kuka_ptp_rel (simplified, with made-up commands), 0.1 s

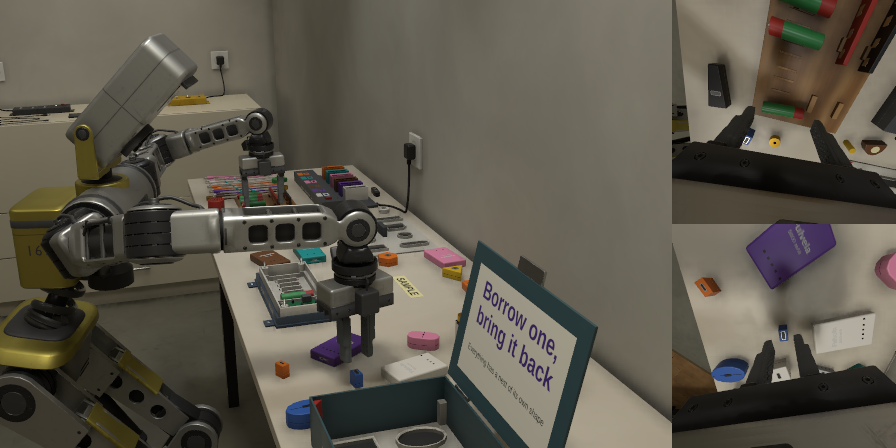R joints 117 48 -122 64 -69 88 -110, 529 -397 860, 0 0 -100, 86 51 0, 28. L joints 96 98 -80 108 94 -106 -62, 305 489 855, 0 0 -100, 96 29 0, 78. Torso joints 229. Base. Camera 516 -1533 1430, -1 95 -30, 100 0 -3

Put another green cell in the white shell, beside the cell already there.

L: PTP_REL {A1 -0.54, A2 0.31, A3 -0.49, A4 0.26, A5 -0.22, A6 1.01, A7 0.87}
